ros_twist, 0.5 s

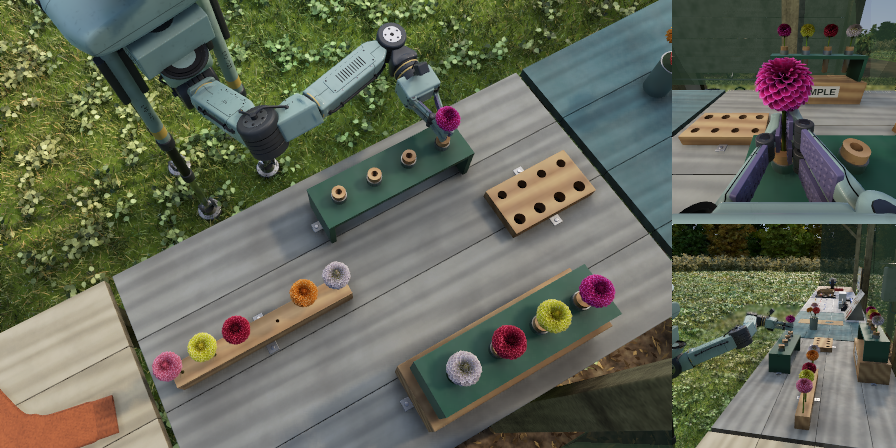R 804 332 162, 97 -18 -14, -19 -98 0, 4. Base. Camera 1174 -209 1212, -31 19 -93, 63 78 -5

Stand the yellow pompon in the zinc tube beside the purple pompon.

twist: {linear: {x: 0.000, y: 0.000, z: 0.000}, angular: {x: 0.00, y: 0.00, z: 0.00}}
gripper: {position: 0.034}
cmd_vel: {linear: {x: 0.000, y: 0.000}, angular: {z: 0.000}}
